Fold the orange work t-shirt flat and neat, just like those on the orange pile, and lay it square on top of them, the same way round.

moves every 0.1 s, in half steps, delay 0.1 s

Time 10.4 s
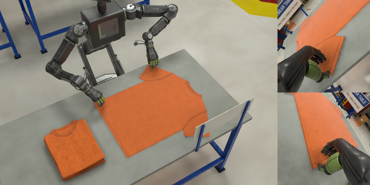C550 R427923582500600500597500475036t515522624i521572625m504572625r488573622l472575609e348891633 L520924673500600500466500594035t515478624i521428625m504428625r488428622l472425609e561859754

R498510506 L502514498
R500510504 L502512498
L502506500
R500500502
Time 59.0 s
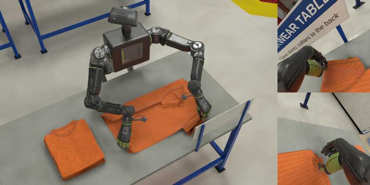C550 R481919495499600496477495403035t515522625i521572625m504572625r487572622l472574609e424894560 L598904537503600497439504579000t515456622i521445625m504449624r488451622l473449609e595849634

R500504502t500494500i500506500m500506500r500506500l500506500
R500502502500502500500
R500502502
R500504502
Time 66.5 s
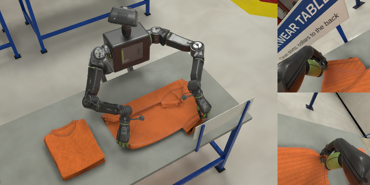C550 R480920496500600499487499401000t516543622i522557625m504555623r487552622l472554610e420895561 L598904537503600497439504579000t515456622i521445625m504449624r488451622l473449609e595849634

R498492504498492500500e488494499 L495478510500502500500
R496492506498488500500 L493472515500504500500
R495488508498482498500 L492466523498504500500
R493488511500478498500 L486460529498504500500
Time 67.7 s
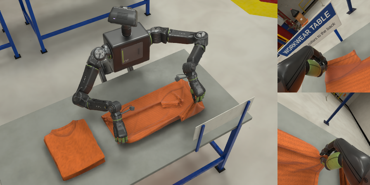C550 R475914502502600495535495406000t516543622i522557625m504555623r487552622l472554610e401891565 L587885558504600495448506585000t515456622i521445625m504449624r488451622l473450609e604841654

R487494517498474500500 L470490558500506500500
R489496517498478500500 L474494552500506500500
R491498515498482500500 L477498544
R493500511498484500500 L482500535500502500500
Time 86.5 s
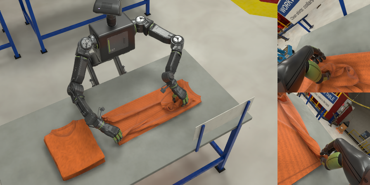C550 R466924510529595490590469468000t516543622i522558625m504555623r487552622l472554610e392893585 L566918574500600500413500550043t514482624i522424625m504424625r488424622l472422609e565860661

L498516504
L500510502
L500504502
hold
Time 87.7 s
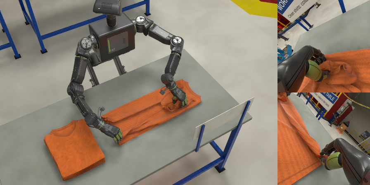C550 R466924510529595490590469468000t516543622i522558625m504555623r487552622l472554610e392893585 L566922574500600500413500550029t515474624i521430625m504429625r488431622l472429609e565861661

Lt501484496i500509498m500505499r500504500l500504500
Lt502479493i500511497m500506498r500504500l500504500
Lt502482494i500510497m500506498r500503500l500503500
Lt501491497i500506499m500505499r500503500l500504500
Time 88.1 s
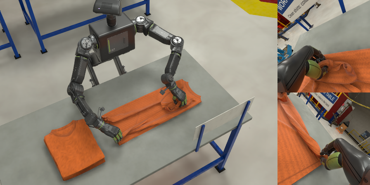C550 R466924510529595490590469468000t516543622i522558625m504555623r487552622l472554610e392893585 L566922574500600500413500550004t516457619i521440623m504435624r488435622l472433609e565861661

Lt501494498i500506499r500503500
Lt501493497i499507498m500503500r500503500l501503500
Lt501490497i499508498m500504500r500503500l501503500
Lt501489495i499510497r500503500l500503500
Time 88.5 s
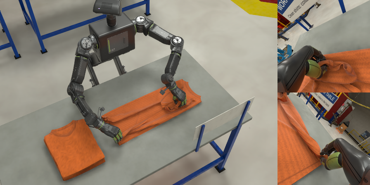C550 R466924510529595490590469468000t516543622i522558625m504555623r487552622l472554610e392893585 L566922574500600500413500550001t517456619i521441623m504439623r488439622l472437609e565861661

Lt501488495i500511497m500504499r500503500l500503500
Lt502487494i500513496m500504499r500503500l500503500
Lt502486494
Lr500502500l500502500
Lt501485493i499514495m501503499r500502500
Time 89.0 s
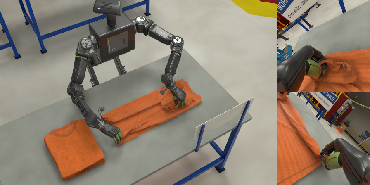C550 R466924510529595490590469468000t516543622i522558625m504555623r487552622l472554610e392893585 L566922574500600500413500550000t517455620i521440625m504443623r488443622l472442609e565861661

Lt501485493l500502500
Lm500504499
Lt501484493i499515495r500501500
hold
Lr500501500l500501500
Lt501483492i499516494m501504499r500502500
Ll500501500
Li499517494
Lm500505498l500501500
Lt501482492
hold
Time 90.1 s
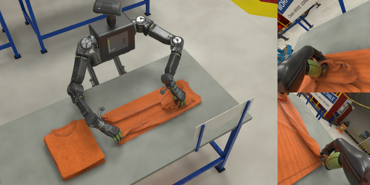C550 R466924510529595490590469468000t516543622i522558625m504555623r487552622l472554610e392893585 L566922574500600500413500550000t517455621i522441626m504445624r488447622l472445609e565861661

Lr500501500l500501500
Lt501481491i498518493m500504498
hold
L500496504i497518493
L500492504500502498500m500505498r500501500
L500484506498506498500l500501500
L501474508498508498500
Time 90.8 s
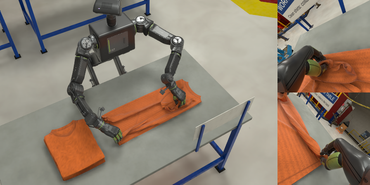C550 R466924510529595490590469468000t516543622i522558625m504555623r487552622l472554610e392893585 L566921575500600500414500550000t516454621i521440626m504446624r488448622l472446609e565861661

L501464512496512496500i499519493
L501458520494518494500
L500460526494520494500
L498462530496520494500
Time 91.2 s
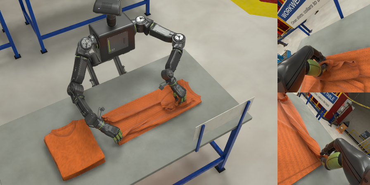C550 R466924510529595490590469468000t516543622i522558625m504555623r487552622l472554610e392893585 L566914577503600497419505559000t516454622i521441626m504446624r488449622l472447609e569857666

L498468534496520494500t502480490
R500498502 L499476538494520494500
L499482540494520494500
L497490542496520494500
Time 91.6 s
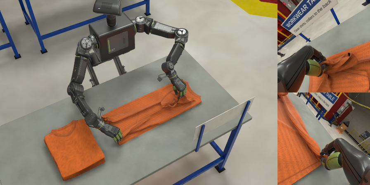C550 R466924510529595490590469468000t516543622i522558625m504555623r487552622l472554610e392893585 L566907585508599491431512571000t516454622i521441626m504446624r488449622l472447609e575854680

L497496540496518494500
L498502534496514496500
L500504526498512498500
L499502516
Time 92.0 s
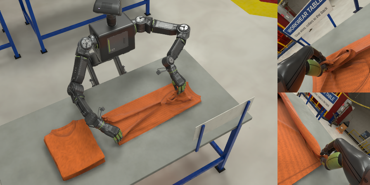C550 R466924510529595490590469468000t516543622i522558625m504555623r487552622l472554610e392893585 L565907592510599487441517579000t517454622i521441626m504446624r488449622l472447609e578855689

L499500510500504500500
hold
hold
hold
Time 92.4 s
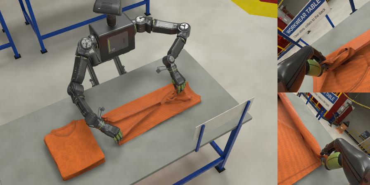C550 R466924510529595490590469468000t516543622i522558625m504555623r487552622l472554610e392893585 L565907594510599486443517581000t517454622i521441626m504446624r488449622l472447609e579855691

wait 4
R496496502500502502500
R494496504502502504500t501508497i499491497m500500501r500502500l500502500
R494496504502502504500t500498501i499498499m500503501r500506500l500506500
R494494502500504504500t499488503i499505500m500508502r500511500l500507500
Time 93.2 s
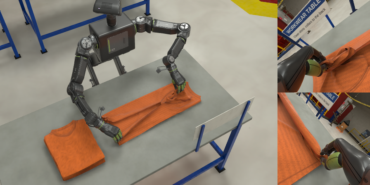C550 R465924511527596490590471466000t516543622i522558625m504556624r487555622l472557610e392893585 L565907594510599486443517581000t517454622i521441626m504446624r488449622l472447609e579855690

R494494502500504506500t499486502i499506500m500508501l500506500
R494494504502504506500t499488501i500506500r500506500l500507500
R494494504502504504500t500493500i500505500m500505500r500505500l500508500
R494494504502502504500t500495500i500505500m500505500r500505500l500508500
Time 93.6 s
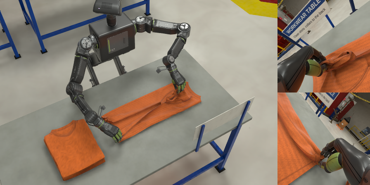C550 R464923511523597491590475463020t515529624i521564625m504564625r487564622l472565610e391892585 L565907594510599486443517581000t517454622i521441626m504446624r488449622l472447609e579855690

R494496504502502506500t500496500i500505500m500505500r500506500l500506500
R494494502502504506500t500495500i500505500m500505500r500505500l500505500
R494494502t500495500i500505500m500505500r500505500l500505500
R494494504500502504500t500494500i500505500m500505500r500505500l500505500
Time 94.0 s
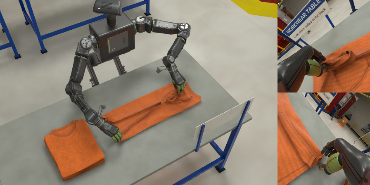C550 R462923511519598492590479461034t515523624i521571625m504571625r487572622l472574610e390891584 L565907594510599486443517581000t517454622i521441626m504446624r488449622l472447609e579855690

R494496504502504506500t500495500i500504500m500504500r500505500l500505500
R496494502502504504500i500503500m500503500
R498490502502504504500
R500488504502508504500
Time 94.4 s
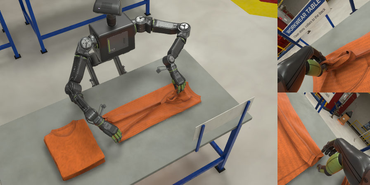C550 R461922512516598493589482458042t515518624i521575625m504575625r487576622l472578610e389890584 L565907594510599486443517581000t517454622i521441626m504446624r488449622l472447609e579855690

R504480504502514504500
R508472505504520506500
R515466507507524508500
R519466507507526508500e513478487
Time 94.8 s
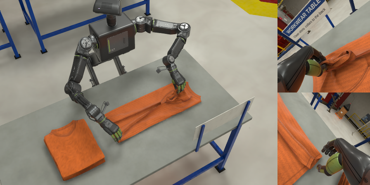C550 R462918512511599494584487447043t515518624i521576625m504576625r487576622l472579610e389889583 L565907594510599486443517581000t517454622i521441626m504446624r488449622l472447609e579855690

R523468508507526510500
R525470508507526510500
R529474508507524508500
R529476508504522506500
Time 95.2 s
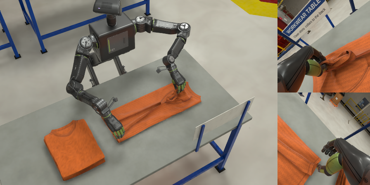C550 R468911514503600498571497429043t515518624i521576625m504576625r487576622l472579610e395884580 L565907594510599486443517581000t517454622i521441626m504446624r488449622l472447609e579855690

R523482506502516506500
R514488505502508504500
hold
R500498502500502500500
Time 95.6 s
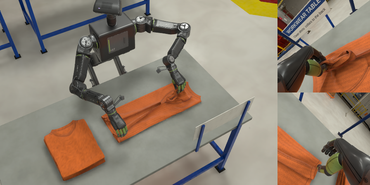C550 R471908514500600500565500424043t515518624i521576625m504576625r487576622l472579610e399882579 L565907594510599486443517581000t517454622i521441626m504446624r488449622l472447609e579855690

hold
hold
R498500506502498502500
R497504508
R493510513504500504500
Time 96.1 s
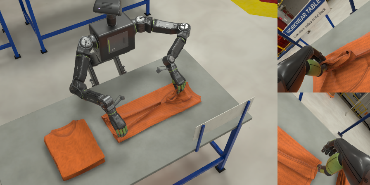C550 R471909515499600500565501424043t515518624i521576625m504576625r487576622l472579610e399882579 L565907594510599486443517581000t517454622i521441626m504446624r488449622l472447609e579855690

R491518517508500505500
R491524519509500507500
R491528519509500507500
R493532517511500509500
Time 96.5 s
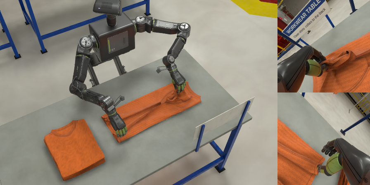C550 R469914518495600506564508424043t515518624i521576625m504576625r487576622l472579610e399884580 L565907594510599486443517581000t517454622i521441626m504446624r488449622l472447609e579855690

R495536512511500509500
R497536508509500507500
R496534506508500505500
R496526506506500506500
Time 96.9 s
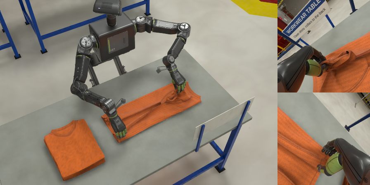C550 R468921520489599513564517425043t515518624i521576625m504576625r487576622l472579610e401885580 L565907594510599486443517581000t517454622i521441626m504446624r488449622l472447609e579855690

R498514504t500501500r500497500l500497500
R498504504t501507500i500497500m500498500r500494500l500494500
R496500504498500498500t500504500i500496500m500495500r500496500l500497500
Rt500501500i500499500m500499500r500496500l500497500
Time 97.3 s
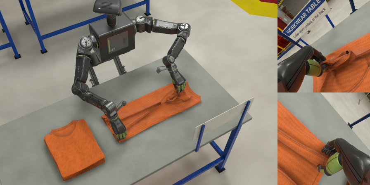C550 R468925521487598516563520425038t515522624i521574625m504575625r487572622l472574610e401886580 L565907594510599486443517581000t517454622i521441626m504446624r488449622l472447609e579855690

R496496504496500498500t500508499i500496500m500497500r500497500l500496500
R496496504496500496500t500503500i500496500m500496500l500497500
R496496504t500505499m500497499r500497500l501497500
R494496504498500498500t500501501i500496500m500496500l501498500
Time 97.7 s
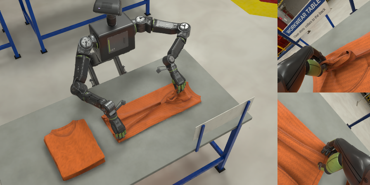C550 R467925522489598513564517425029t515527624i521570625m504571625r487569622l472571610e399887581 L565907594510599486443517581000t517454622i521441626m504446624r488449622l472447609e579855690

R496496506496500498500t500503500i500498500m500499500r500496500l500496500
R496496506496500496500t501512497i500493498m500496499
R496496504t500503500i500496500m500495500r500496500l500495500
R496496504498500498500t499501501r500497500
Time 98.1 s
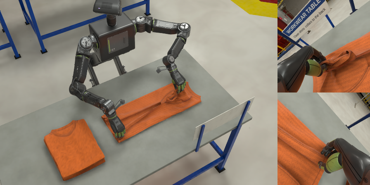C550 R467925523491599511564514425016t516534623i521564624m504566624r487565622l472567610e397888582 L565907594510599486443517581000t517454622i521441626m504446624r488449622l472447609e579855690

R496494504498500498500t499498502i500499501m500497501r500495500l500496499
R496494504498500498500t500502500i500496500m500496500
R496494504498500496500t500504500i500496500m500495500r500496500l500496500
R496494504496500496500t500504500i500495500m500495500
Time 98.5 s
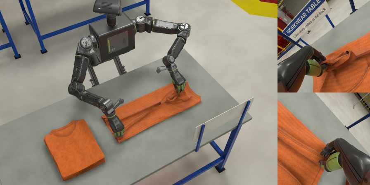C550 R466924523492599509564513424014t515533624i521562625m504562625r487560622l472562609e395888582 L565907594510599486443517581000t517454622i521441626m504446624r488449622l472447609e579855690

R496494506t500503499i500498499m500499499r500496500l500496500
R496494506498500498500t501512496i500493498m500497499r500495500l500495500
R496492504498500498500t500503500i500496500m500496500r500494500l500495500
Ri500499501r500494500l501495500
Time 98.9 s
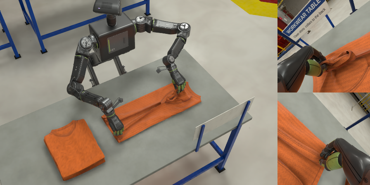C550 R466923524494600507564509424003t515539623i521556624m504558624r487555622l472557609e393889583 L565907594510599486443517581000t517454622i521441626m504446624r488449622l472447609e579855690

Rt499498502i500498501m500496501r500494499l501494500
Rt500502501i500496500m500495500r500495499l500495500
Rt500503500i500495500m500495500
Rt500505500i500495499m500494500
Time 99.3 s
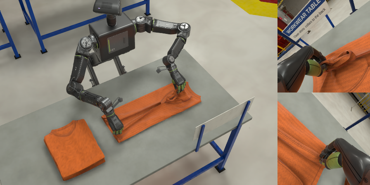C550 R465923524494600507565509424000t515540624i521553625m504552626r487548621l472550609e392889583 L565907594510599486443517581000t517454622i521441626m504446624r488449622l472447609e579855690

Rt500506500i500494499
hold
Rt501510496i499494498m501496498
Rt502522491i498487495m501494496
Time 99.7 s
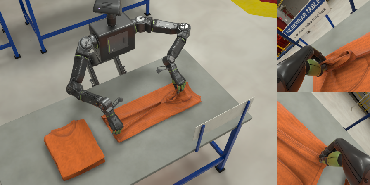C550 R465923524494600507565509424000t515541626i522551626m504548626r487547621l472549609e392889583 L565907594510599486443517581000t517454622i521441626m504446624r488449622l472447609e579855690

Rt503532486i498482492m501491495
Rt504531486i498481492m501491495
hold
hold
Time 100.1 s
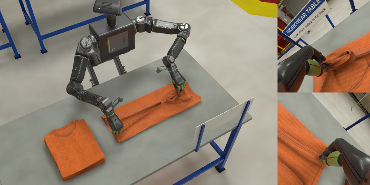C550 R465923524494600507565509424000t514545625i520551626m505548626r487547621l472549609e393889583 L565907594510599486443517581000t517454622i521441626m504446624r488449622l472447609e579855690

R498496502t503530486m498491495 L502494498
R500494502 L504490494498500498500
R500488502498500498500 L507484487
R502484504 L513478481
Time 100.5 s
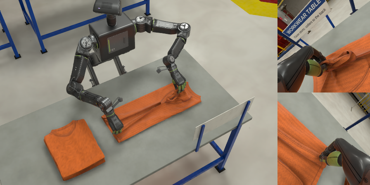C550 R466922524494600507565509424000t515545625i521551626m506548626r487547621l472549609e392888583 L566906593510598486443518581000t517454622i521441626m504446624r488449622l472447609e578854690

R502482506 L518472473498500500500
R507478508498500498500 L521470462
R509478509t500499499i501498499m498501499r500502500l500501500 L529470452498500498500
R511478511498500498500t500497499i501500500m498503500r500504500l500504500 L534474447
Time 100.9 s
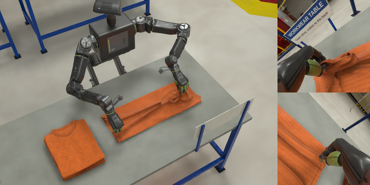C550 R466919525496600505565507424000t515545625i521551626m506548626r487547621l472549609e392888582 L570901587510598485443518580000t517454622i521441626m504446624r488449622l472447609e577852686

R515478515498500498500i501500500m498503500 L536480443496500498500
R517478517498500498500t500501499i500499500 L538486441
R519480517498500498500t500504499i499498499m500500499 L538494441498500498500
R519482519496500498500t501513495i499493497m501497498 L538502441498500496500
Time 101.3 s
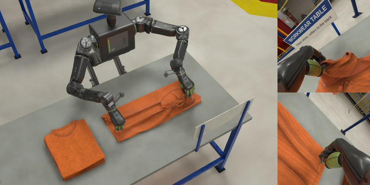C550 R470914527497600503565504424000t514542624i522552626m503551626r487550621l472553609e394887582 L579897572511598483444520580000t517454622i521441626m504446624r488449622l472447609e573852674

R522484521t502514495i499492497m501496498 L536512443496500496500
R524484522498500498500t501507497i499496498m500498499 L534518445
R526486524498500496500t501502499i499498499m500499500 L532524450496500498500
R526490522 L529528456
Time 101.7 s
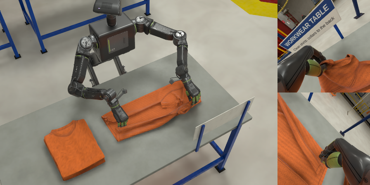C550 R475911531498600501565502424000t514545623i522552626m504550625r487551621l472553609e396887582 L587899560513598482444522580000t517454622i521441626m504446624r488449622l472447609e568854666

R522492521498500498500 L522528466
R517492517 L514524475498498498500
R511494513 L509518485
R507496508 L506510494498500498500
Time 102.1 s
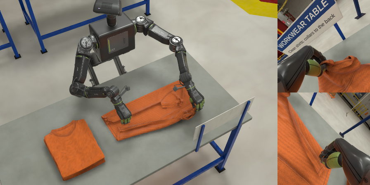C550 R480910535500600500565500424000t514543623i522552626m504550626r487551621l472553609e398888582 L592906551513597481444523579000t517454622i521441626m504446624r488449622l472447609e560858656

hold
hold
hold
L500498502
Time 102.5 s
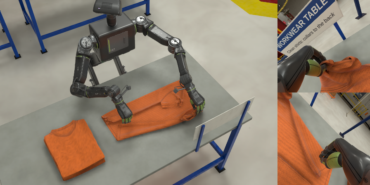C550 R481910536500600500565500424000t514543623i522552626m504550626r487551621l472553609e399888582 L593907551514597481444524579000t517454622i521441626m504446624r488449622l472447609e560859655

hold
R500496502
hold
hold
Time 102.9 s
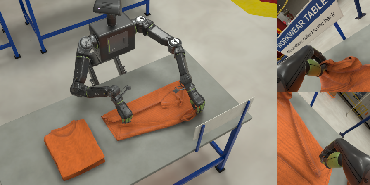C550 R481910536500600500565500424000t514543623i522552626m504550626r487551621l472553609e399888582 L593907551514597480444524579000t517454622i521441626m504446624r488449622l472447609e560859655

Rt500503499 L498496504
L496492506
L495488508
L491484515500502500500
L488478523
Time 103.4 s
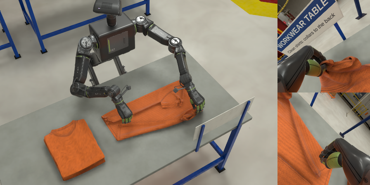C550 R481910536500600500565500424000t514543623i522552626m504550626r487551621l472553609e399888582 L592906551514597480444524579000t517454622i521441626m504446624r488449622l472447609e561858656

L482474533500502500500
L475472542500504500500
L471478548500504500500
L470484550500504500500
